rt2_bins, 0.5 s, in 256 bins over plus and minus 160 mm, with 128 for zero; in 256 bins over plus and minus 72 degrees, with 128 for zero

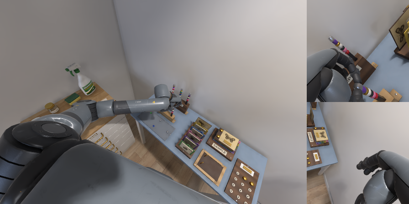R 253 -682 1361, -25 -12 -96, 93 24 -28, 96, tips 17 -13 122, 29 106 123, 6 107 125, -18 107 121. L 551 53 957, 0 2 -100, -80 60 1, 2, tips 17 -32 107, 25 -56 109, 6 -44 68, -13 -40 60. Base. Head 22 53. Camera 118 27 1558, 56 22 -80, 37 -93 0

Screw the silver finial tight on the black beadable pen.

0 128 128 128 128 128 128 0 128 128 128 128 128 128 128 128 128 128 128 128 127 125 128 128 128 36 254 128 128 128 128 129 128 128 128 126 128 127 127 128 128 128 128 128
